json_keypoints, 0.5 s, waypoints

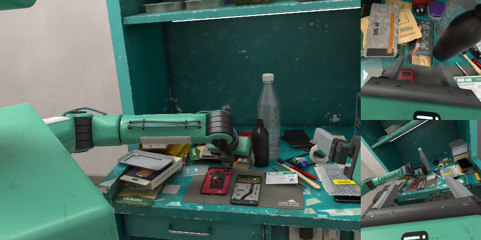R 515 -76 309, 52 85 -13, 81 -53 -24, 110. L 710 456 35, 55 39 -74, 58 -82 0, 77. Camera 96 -348 516, 45 83 -32, 86 -50 -9
{"right": {"points": [453.2, -177.7, 323.8, 462.2, -41.5, 324.2, 568.0, -110.5, 293.2]}, "left": {"points": [643.9, 409.5, 123.6, 738.4, 416.6, 35.4, 682.6, 496.0, 35.3]}}

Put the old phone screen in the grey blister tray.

{"right": {"points": [453.2, -177.2, 323.5, 462.3, -41.0, 324.0, 568.0, -110.0, 293.0]}, "left": {"points": [657.4, 424.7, 105.5, 754.5, 429.2, 20.1, 702.0, 510.8, 19.7]}}
